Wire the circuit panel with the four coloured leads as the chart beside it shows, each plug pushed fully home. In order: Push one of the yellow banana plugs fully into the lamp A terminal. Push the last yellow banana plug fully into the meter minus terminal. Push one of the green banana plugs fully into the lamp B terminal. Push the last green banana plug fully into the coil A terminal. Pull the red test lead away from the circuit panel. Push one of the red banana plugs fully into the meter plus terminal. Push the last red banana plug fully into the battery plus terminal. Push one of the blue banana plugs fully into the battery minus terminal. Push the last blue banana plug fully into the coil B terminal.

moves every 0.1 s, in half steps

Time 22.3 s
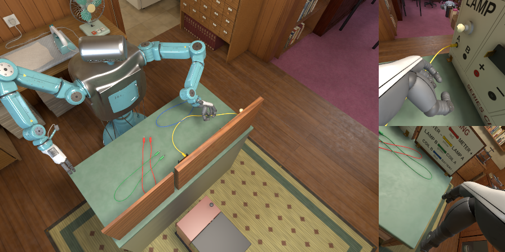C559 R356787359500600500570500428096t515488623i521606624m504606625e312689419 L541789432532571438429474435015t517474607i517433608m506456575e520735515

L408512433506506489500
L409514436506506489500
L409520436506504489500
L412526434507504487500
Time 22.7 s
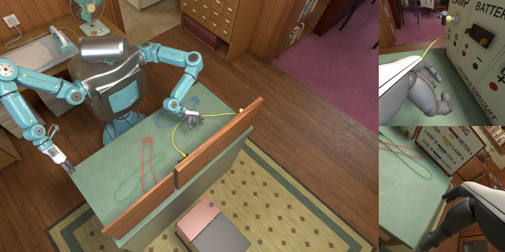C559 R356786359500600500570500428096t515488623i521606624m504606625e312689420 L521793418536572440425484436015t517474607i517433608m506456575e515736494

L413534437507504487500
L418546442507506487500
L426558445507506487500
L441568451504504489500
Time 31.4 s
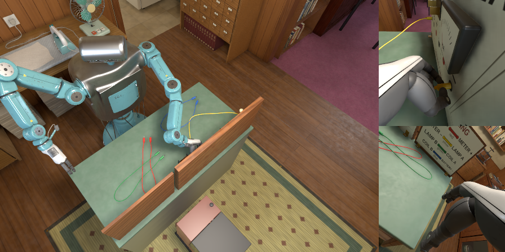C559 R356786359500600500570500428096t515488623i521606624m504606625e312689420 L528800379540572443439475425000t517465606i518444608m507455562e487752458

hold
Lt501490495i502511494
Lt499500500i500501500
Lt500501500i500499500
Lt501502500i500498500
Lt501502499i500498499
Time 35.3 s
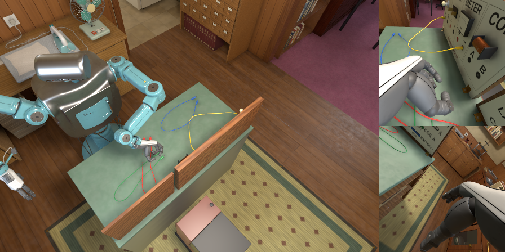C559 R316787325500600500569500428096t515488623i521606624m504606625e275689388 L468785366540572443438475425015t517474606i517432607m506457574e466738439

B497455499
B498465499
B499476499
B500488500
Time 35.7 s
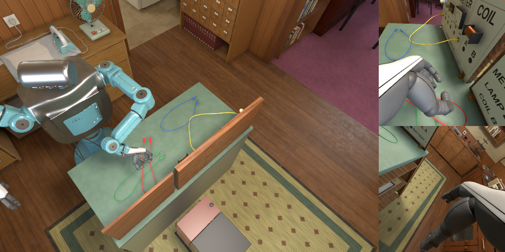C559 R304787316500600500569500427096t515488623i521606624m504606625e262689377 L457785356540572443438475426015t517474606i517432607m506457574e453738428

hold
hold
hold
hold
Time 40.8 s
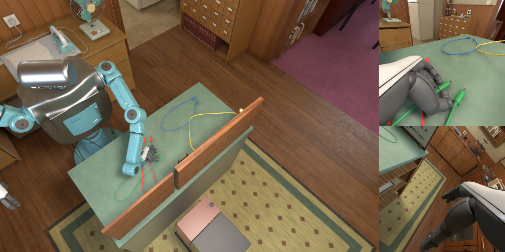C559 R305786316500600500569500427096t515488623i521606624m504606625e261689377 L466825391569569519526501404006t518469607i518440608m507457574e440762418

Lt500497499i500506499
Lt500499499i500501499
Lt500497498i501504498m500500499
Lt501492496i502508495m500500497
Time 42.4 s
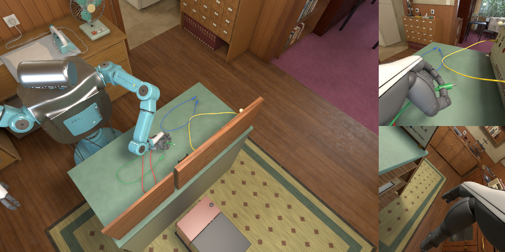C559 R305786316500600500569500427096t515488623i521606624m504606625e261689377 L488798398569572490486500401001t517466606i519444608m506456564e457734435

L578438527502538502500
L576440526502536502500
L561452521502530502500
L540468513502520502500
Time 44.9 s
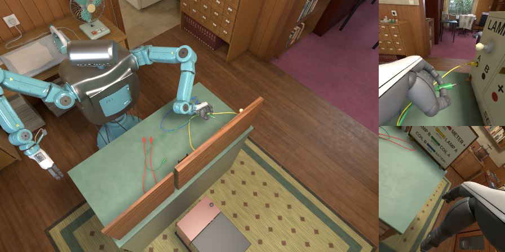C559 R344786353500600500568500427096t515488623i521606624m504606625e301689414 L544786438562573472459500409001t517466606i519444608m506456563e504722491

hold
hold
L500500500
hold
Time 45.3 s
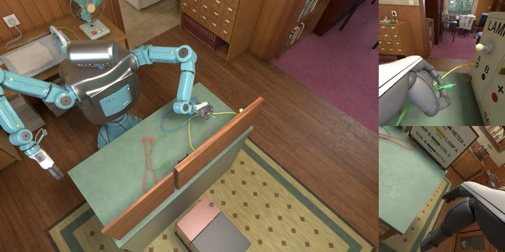C559 R344786352500600500568500427096t515488623i521606624m504606625e301689414 L543786437562573472459501409001t517466606i519444608m506456563e504722491

hold
hold
hold
hold
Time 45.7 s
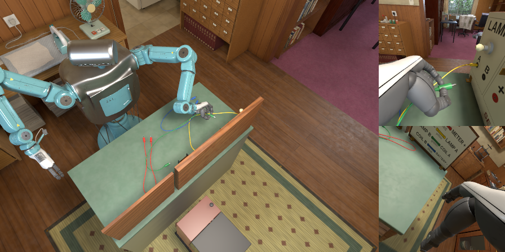C559 R344786352500600500568500427096t515488623i521606624m504606625e301689414 L543786437562573472459501409001t517466606i519444608m506456563e504722491

hold
hold
hold
hold
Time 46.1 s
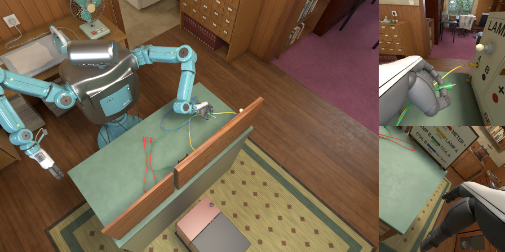C559 R344786352500600500568500427096t515488623i521606624m504606625e301689414 L543786438562573472459501409001t517466606i519444608m506456563e504722491

hold
L503502503500502500500
L513504507500504500500
L533510517500512502500e516516540
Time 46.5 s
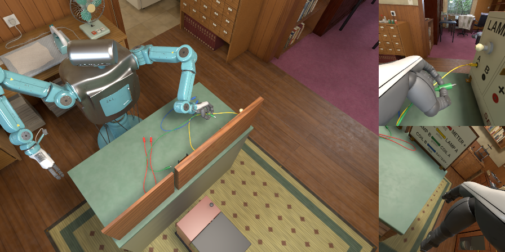C559 R344786352500600500568500427096t515488623i521606624m504606625e301689414 L544786438562573472458501409001t517466606i519444608m506456563e505722492

L554518526502522502500e527534567
L575530530502530502500e530554580
L590538527502532502500e524556581
L591538513502532500500e513542552
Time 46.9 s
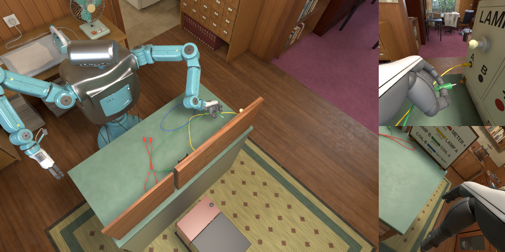C559 R344786353500600500568500427096t515488623i521606624m504606625e301689414 L559792443554575461441500419001t517466606i519444608m506456563e510731507

L585534496500530500500e506524522
L568528480500524500500e503520497
L551520474500516500500e502520480
L532512476500508500500e498508479
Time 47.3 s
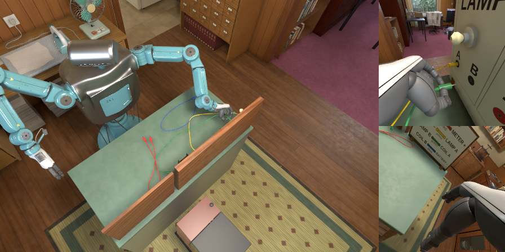C559 R344786353500600500568500427096t515488623i521606624m504606625e301689414 L572798441547575454429501429001t517466606i519444608m506456563e511736508

L515506485500504500500e499504485
L506502493
hold
hold
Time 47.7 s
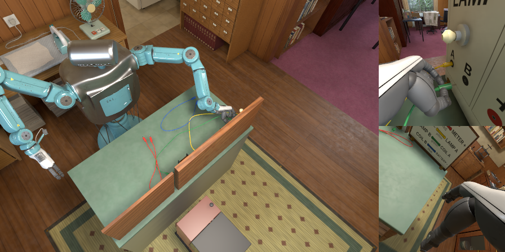C559 R344786352500600500568500427096t515488623i521606624m504606625e301689414 L576799438545576453427501432001t517466606i519444608m506456563e511737506

hold
hold
hold
hold
hold
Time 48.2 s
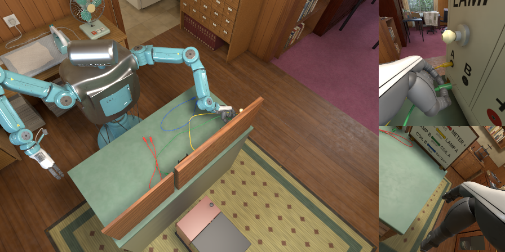C559 R344786352500600500568500427096t515488623i521606624m504606625e301689414 L576799438545575453427501431001t517466606i519444608m506456563e511737506

L505500497497502497500
L509500494495502497500
L517502489495502495500
L520500482495502495500
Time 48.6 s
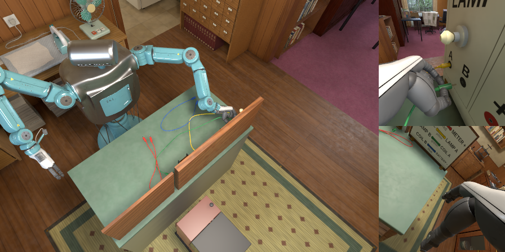C559 R344786353500600500568500427096t515488623i521606624m504606625e301689414 L577799437546573450427500432001t517466606i519444608m506456563e511738505

L518500481
L515500487498500498500
L510500492
L505500495
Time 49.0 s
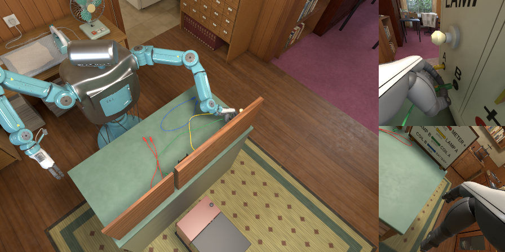C559 R344786353500600500568500427096t515488623i521606624m504606625e301689414 L581799434548571449426501433001t517466606i519444608m506456563e511739502

hold
L503500497
hold
hold
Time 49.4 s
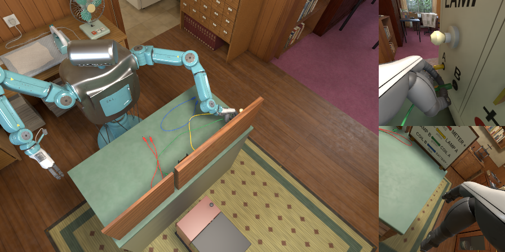C559 R344786353500600500568500427096t515488623i521606624m504606625e301689414 L581799434548571449426501433001t517466606i519444608m506456563e511739501

L503500495t502487494i503513492m500499500
L504498493t503482489i504518487
L506498491500498500500t503481489i504519487
L506500489500496500500t503480488
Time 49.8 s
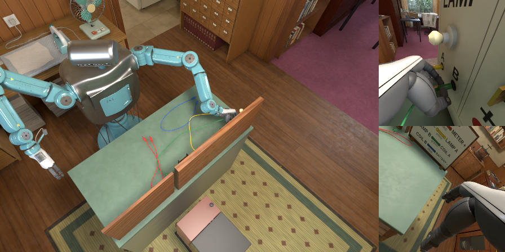C559 R344786353500600500568500427096t515488623i521606624m504606625e301689414 L582799433548571449427501432002t517466606i519444608m506455563e511740500

L507498487500494500500
L507498485498494500500
L508498483498492500500
L510498482500492500500
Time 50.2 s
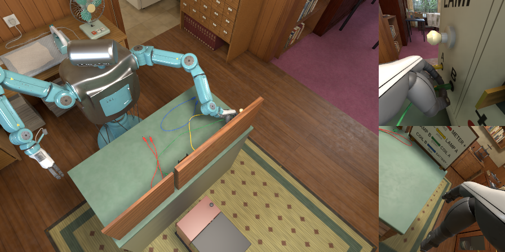C559 R344786353500600500568500427096t515488623i521606624m504606625e301689414 L583799431551571452431501428001t515465606i519443608m506455563e510741497

L510498484
L507498487500498500500
hold
hold
hold
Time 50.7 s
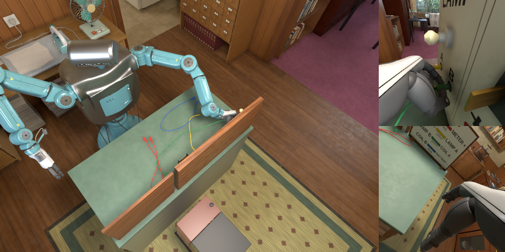C559 R344786353500600500568500427096t515488623i521606624m504606625e301689414 L583799431552571453433501426001t515465606i519443609m506455563e509741494

L501498496
L498500502
L497500503
Lt505481489i504520486
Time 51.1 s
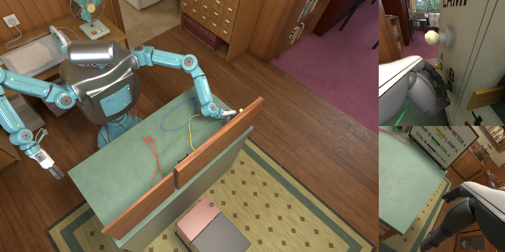C559 R344786352500600500568500427096t515488623i521606624m504606625e301689414 L583799431552571453432501427001t516465606i519443609m506455563e510741495

hold
hold
hold
hold
Ri499500500m500493500
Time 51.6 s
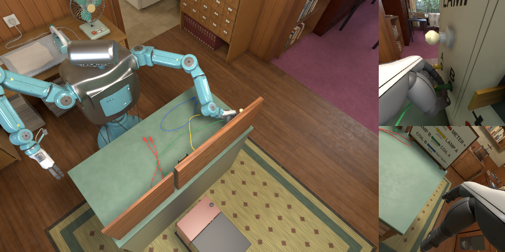C559 R344786352500600500568500427096t515488623i521606624m504606625e301689414 L583799431552571453432501427001t516465606i519444609m506455563e510741495

Ri497500500m500467494
Ri495500500m501445473
Ri495500500m502450457
Rm502473461
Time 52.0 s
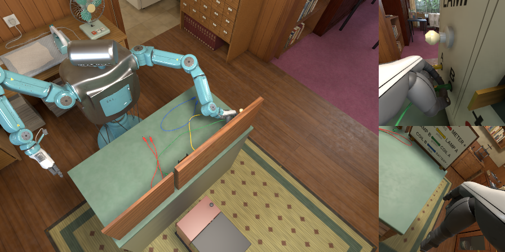C559 R344786352500600500568500427073t515488623i516605624m505547591e301689414 L583799431552571453432501427001t516465607i519444609m506455563e510741495

hold
Rm500498492
Rm500499494
hold
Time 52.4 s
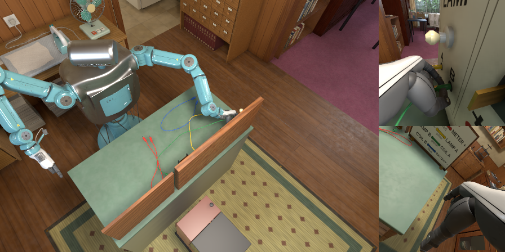C559 R344786352500600500568500427072t515488623i515605624m506544576e301689414 L583799431552571453432501427001t516465607i519444609m506455563e510741495

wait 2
Li504518487
Lt502490495i502510494
Lt500501500i500501500
Li500499500
Lt500502500i500498500
Lt500502500i500498500
Lt500504500i500497500
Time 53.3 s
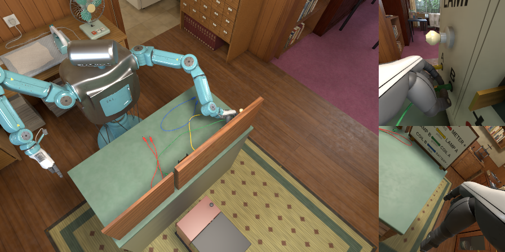C559 R344786352500600500568500427071t515488623i515605624m506543574e301689414 L583799431552571453432501427005t516468607i519442609m506455563e510741496

Lt500509500i498489499m500501505
Lt500507500m500501506
Lt501503500i499494499m500500506
Lt501499500m500500506
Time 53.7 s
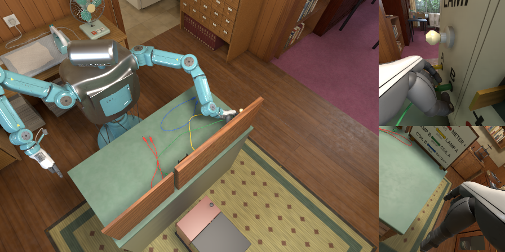C559 R344786353500600500568500427071t515488623i515605624m506543574e301689414 L583799431552571453432501427017t516475607i517432608m506456568e510741496

Lm500501505
Lm500501504
L498496502m500500502
L495494505m500500502
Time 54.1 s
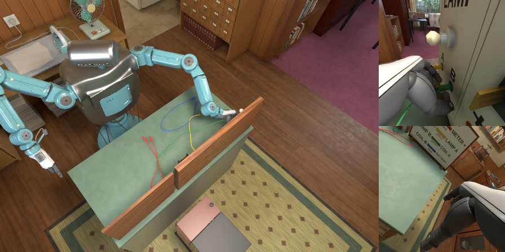C559 R344786353500600500568500427071t515488623i515605624m506543574e301689414 L582799432552571453432501427015t517474607i517432608m506457573e510741496

L482482519
L466468536
L450458553
L440458563e501460580
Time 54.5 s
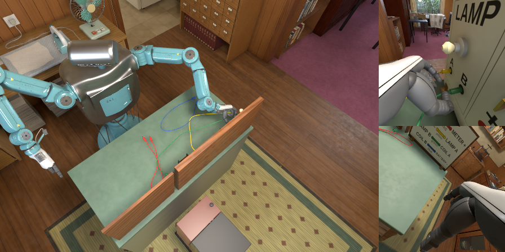C559 R344786353500600500568500427071t515488623i515605624m506543574e301689414 L576793438552571453432501427015t517474607i517432608m506457575e511735506

L437460564e497466581
L440466559e496488577
L456478544e497508563
L476486528
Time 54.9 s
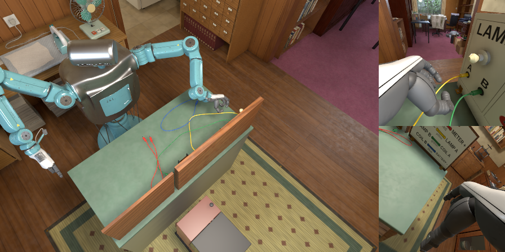C559 R344786353500600500568500427071t515488623i515605624m506543574e301689414 L564785450552571453432501427015t517474607i517432608m506457575e510732522

L489496512
hold
L500500500
hold
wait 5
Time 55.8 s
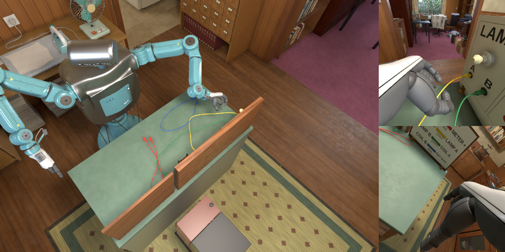C559 R344786353500600500568500427071t515488623i515605624m506543574e301689414 L562785452552571453432501427015t517474607i517432608m506457575e510732524

B500506500
B500516500
B500527500
B500537500
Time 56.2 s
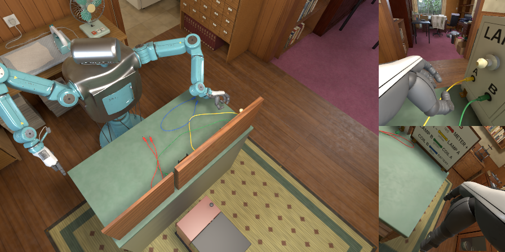C559 R348787357500600500568500427071t515488623i515605624m506543574e306689418 L567785456552571453432501427015t517474607i517432608m506457575e515732528

B500545500
B500552500
B500558500
B500562500
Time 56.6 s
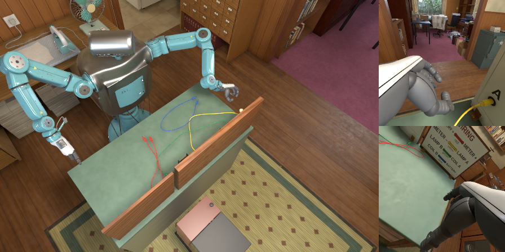C559 R363787370500600500568500427071t515488623i515605624m506543574e322689434 L581785469552571453432501427015t517474607i517432608m506457575e531732544

B501565500
B501565499
B500564499
B500561500
